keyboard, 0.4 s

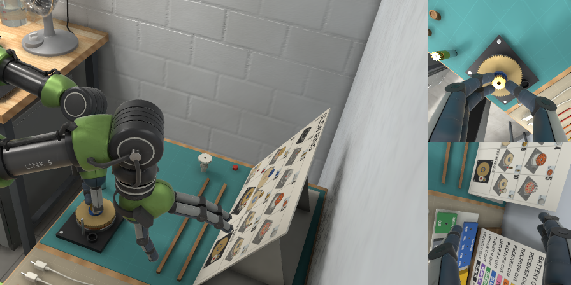R 23 620 511, 62 78 5, 78 -62 5, 126, tips 0 -75 146, 12 74 147, -12 74 147. L -183 792 733, -1 100 2, 35 2 -94, 16, tips 0 17 144, 12 -17 146, -12 -15 147. Camera 854, 7 62 78, 99 -11 0

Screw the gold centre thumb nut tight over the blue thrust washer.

L> d1 q19 x3 middle 0 1 0
